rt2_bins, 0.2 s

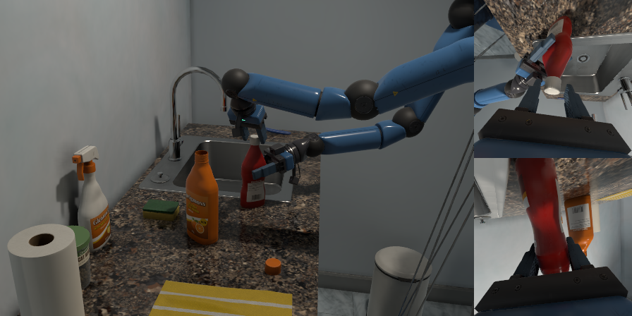R 683 58 119, 79 58 -21, -59 80 0, 52. L 678 52 226, -17 -55 -82, 96 -29 0, 46. Camera 516 1328 681, 15 -91 -38, -98 -17 2

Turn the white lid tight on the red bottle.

0 128 128 128 128 128 128 140 127 128 128 128 128 157 129
